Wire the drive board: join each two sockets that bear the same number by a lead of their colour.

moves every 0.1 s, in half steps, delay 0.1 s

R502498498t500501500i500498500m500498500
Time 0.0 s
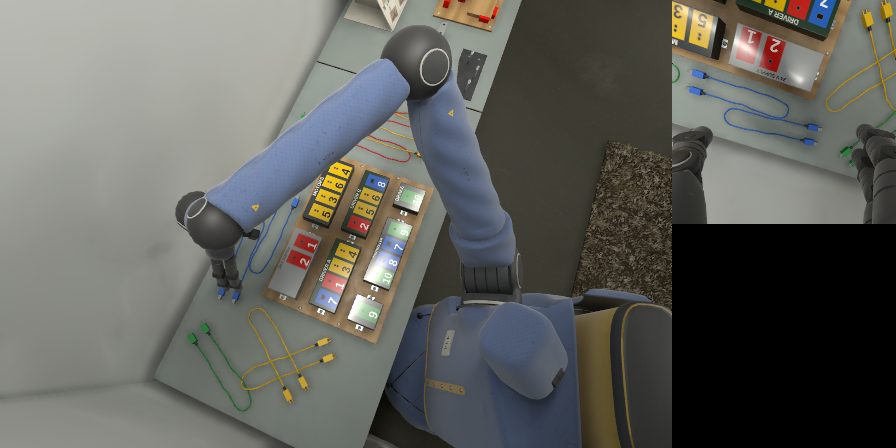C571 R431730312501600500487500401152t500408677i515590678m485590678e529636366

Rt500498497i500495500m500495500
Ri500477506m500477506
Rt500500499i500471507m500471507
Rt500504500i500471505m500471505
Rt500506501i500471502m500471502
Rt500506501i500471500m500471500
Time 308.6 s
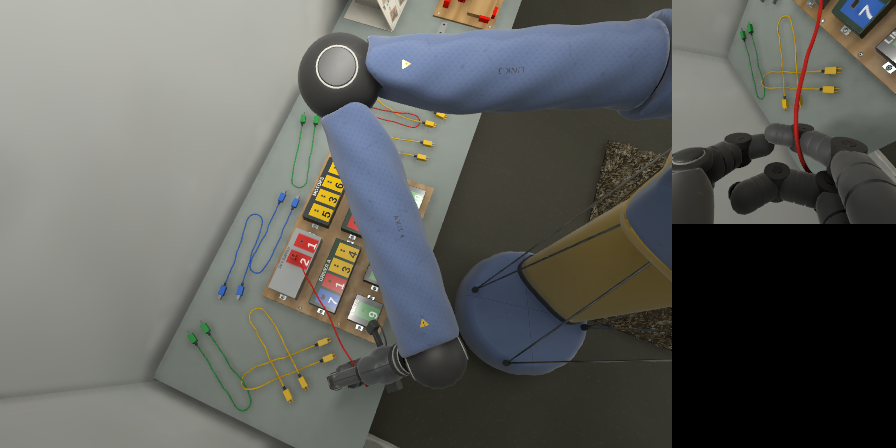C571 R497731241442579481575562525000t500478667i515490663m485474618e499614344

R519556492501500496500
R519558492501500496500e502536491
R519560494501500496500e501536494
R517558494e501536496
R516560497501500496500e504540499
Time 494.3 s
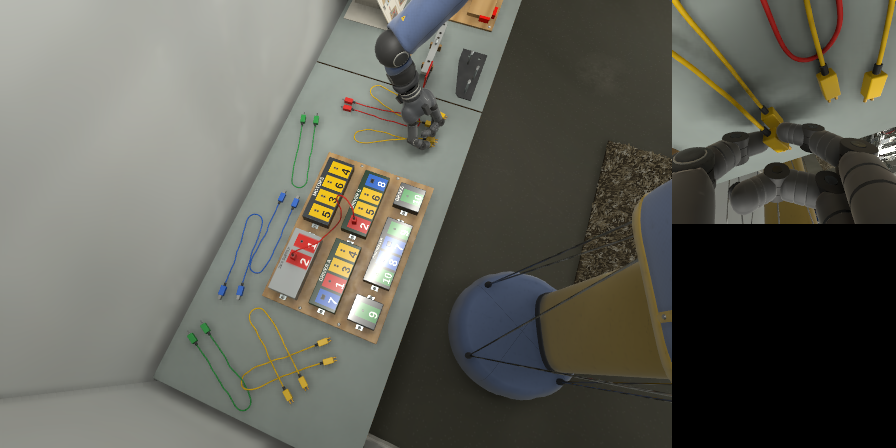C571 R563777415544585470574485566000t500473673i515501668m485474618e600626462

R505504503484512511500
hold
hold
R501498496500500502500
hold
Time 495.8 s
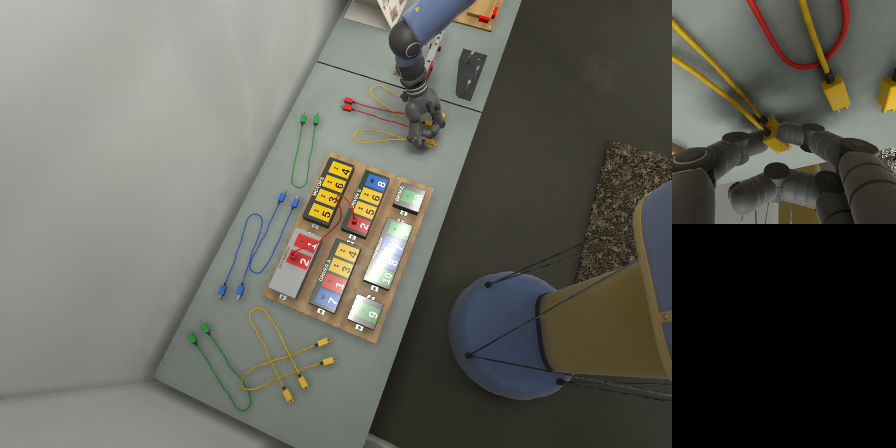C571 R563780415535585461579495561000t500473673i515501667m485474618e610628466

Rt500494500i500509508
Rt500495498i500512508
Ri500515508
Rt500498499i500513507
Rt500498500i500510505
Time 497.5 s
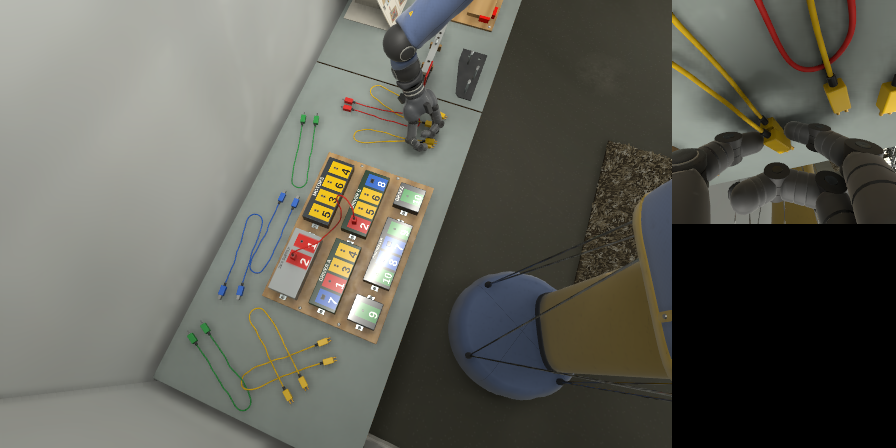C571 R563780415541584464575492566002t500467671i515510673m485474618e604628463

R500496498505476485500
R498494498505476487500
R500494500505476487500
R500496500505476485500
R500496498505476485500
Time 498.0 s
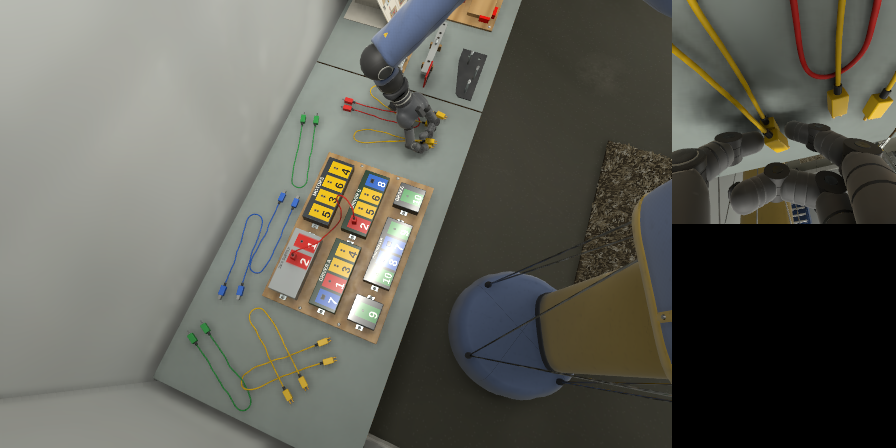C571 R562780416557579477558481579002t500467671i515510674m485474618e587630454

R498496498505478487500
R500496500504486491500
R502496500501494496500
R504498501
hold
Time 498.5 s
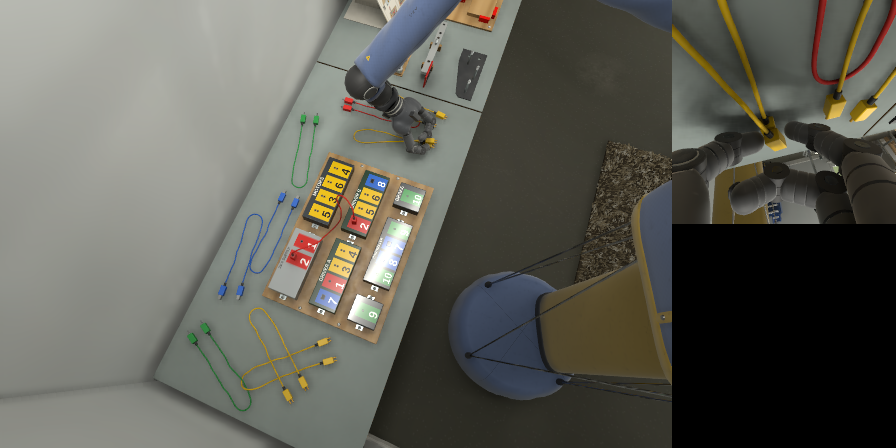C571 R562779416566574488544474586002t500467671i515510674m485474618e576632445

hold
Rt500498499
Rt500497499i500496498
Rt500497499
Ri500496498
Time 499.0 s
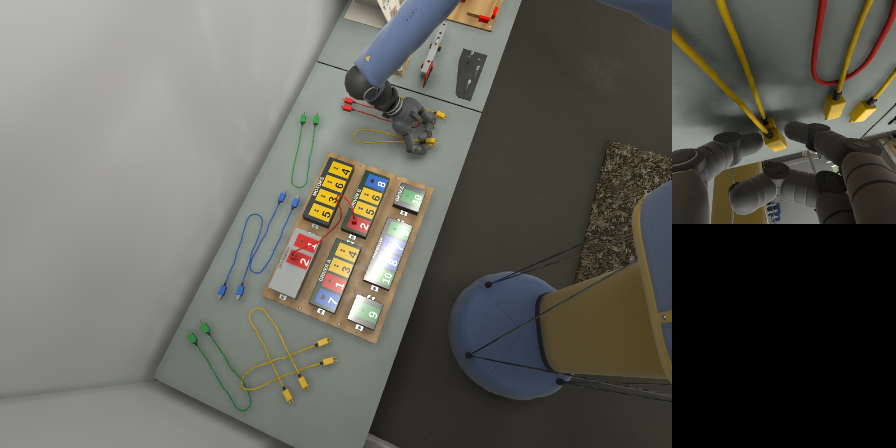C571 R562780416566574488544474586004t500466671i515509673m485474618e575632445

Ri500496498
Ri500496498
R502496498i500496498
Ri500496498
Ri500496498
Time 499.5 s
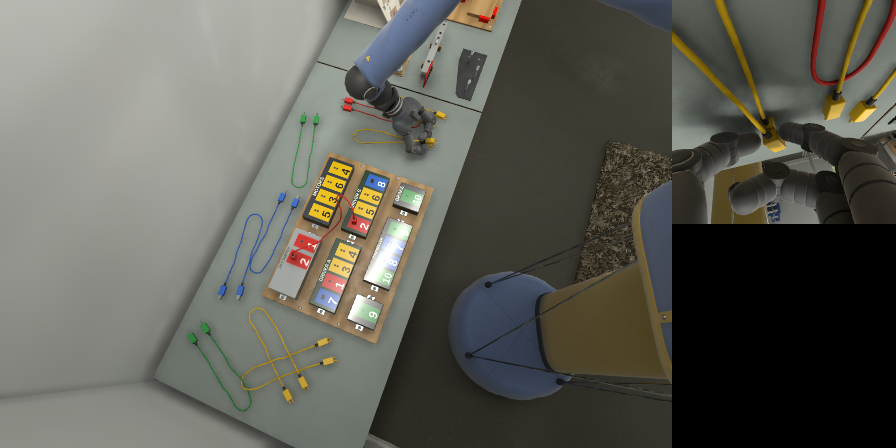C571 R562779416566574488544474586002t500464670i515503670m485474618e575632445

Ri500496498
Ri500496498
Ri500496498
Ri500496497
Ri500496497
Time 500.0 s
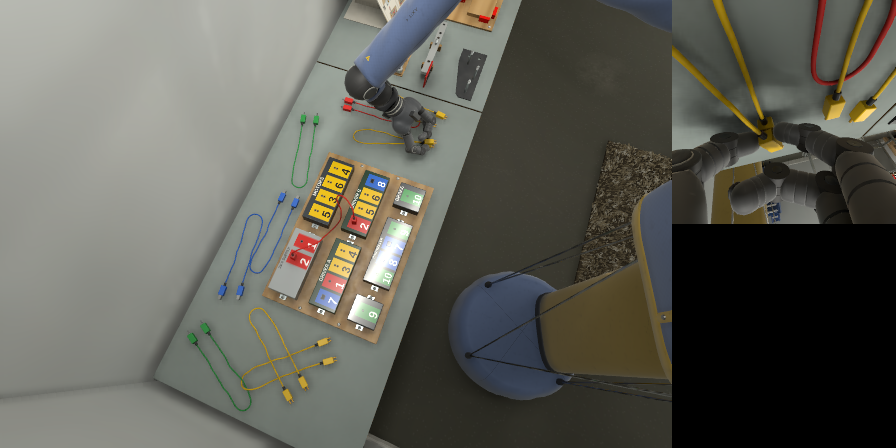C571 R562779416566574488544474586000t500464670i515498668m485474618e575632445

Rt500498500i500496498
Rt500497499i500491493
R502492498t500497499i500489491
R502488498t500497499i500489491
Rt500498499i500491493
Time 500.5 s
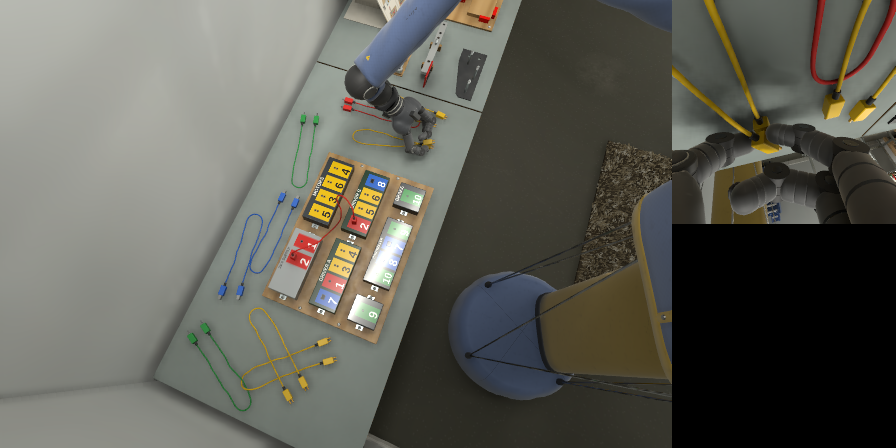C571 R562779416566574488544474586001t500459670i515490661m485474618e575632445

R504494497t500498499i500496498
Rt500498499i500502503
hold
hold
R502488498t500499499i500509505
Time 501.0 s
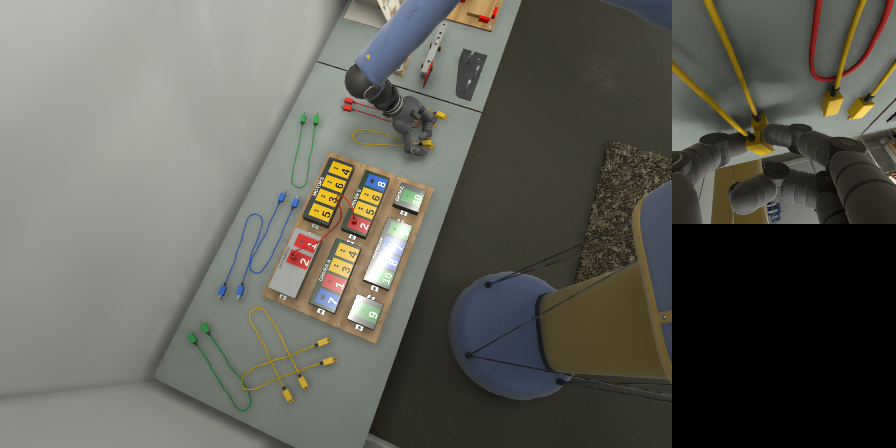C571 R562778416566574488544474586004t500455669i515488661m485474618e576632445

R502478498t500498499i500513507
R502474498i500508504
R504476497i500500499
R504484497i500495497
R502490498
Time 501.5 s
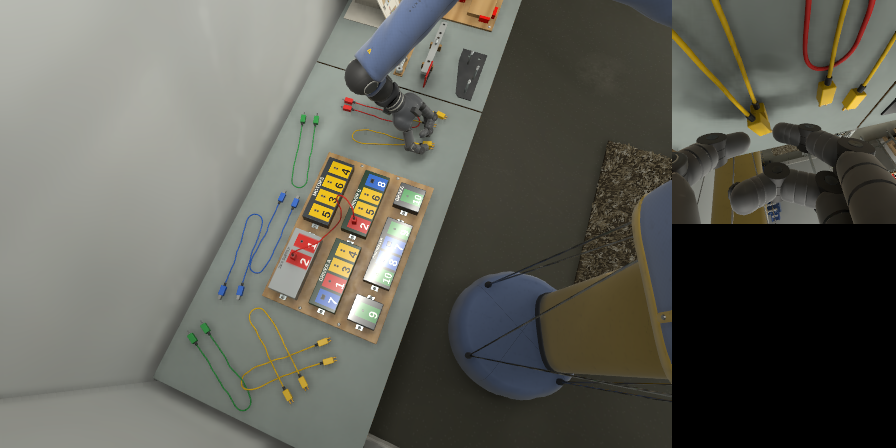C571 R562774416566574488544474586010t500453668i515497665m485474618e577629447

Ri500497499
hold
Rt500502504i500492490
Rt500523502i500491490
Rt500523502i500492490
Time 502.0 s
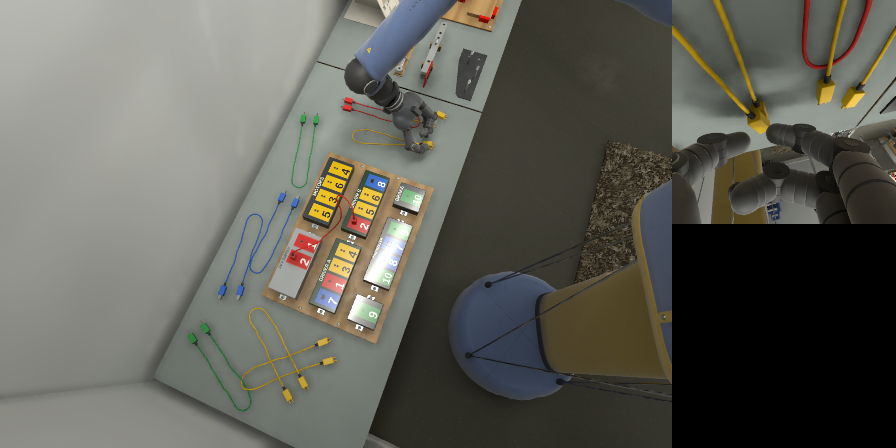C571 R562773416566574488544474586006t500454670i515490659m485474618e577629447

Rt500525499i500495492
Rt500514499i500497495
hold
hold
Rt500502499
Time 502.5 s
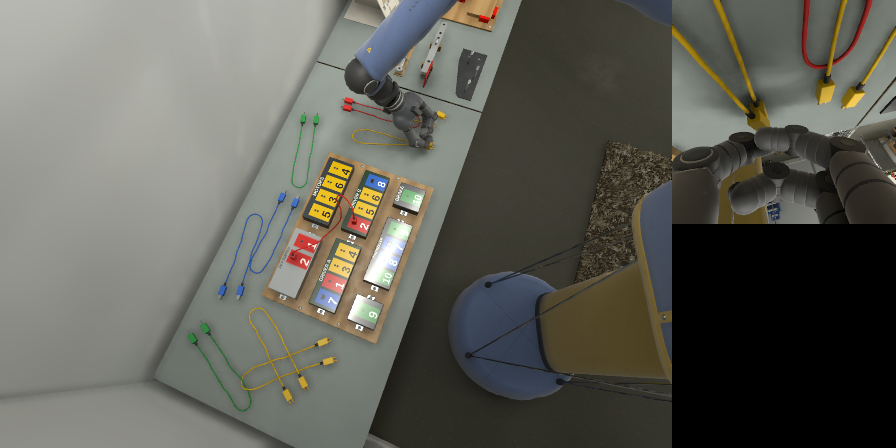C571 R562773416566574488544474586000t500482670i515483650m485474618e577629447

hold
Rt500502498
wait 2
Rt500500499
Rt500500499
hold
Rt500501499
Rt500502498
hold
Rt500495499i500505505
Ri500506506
hold
Rt500495499i500506505
Rt500497499i500507505
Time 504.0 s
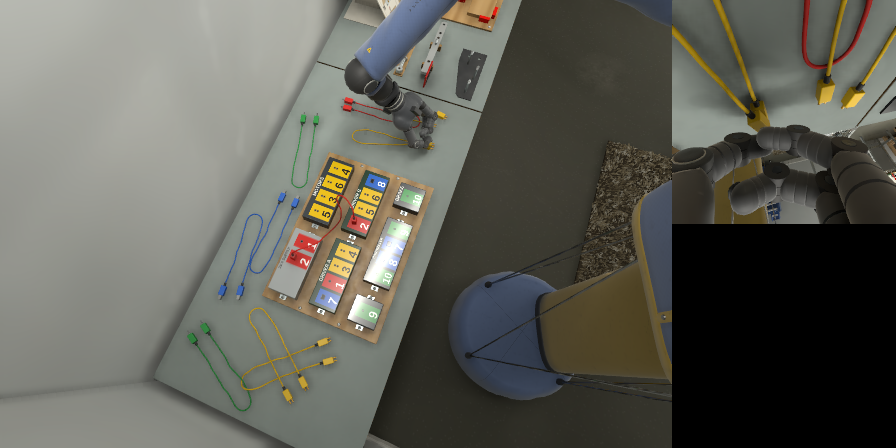C571 R562773416566574488544474586000t500478667i515485652m485474618e577629447

Ri500507505
Ri500507505
Ri500507505
Ri500505504
Ri500504503
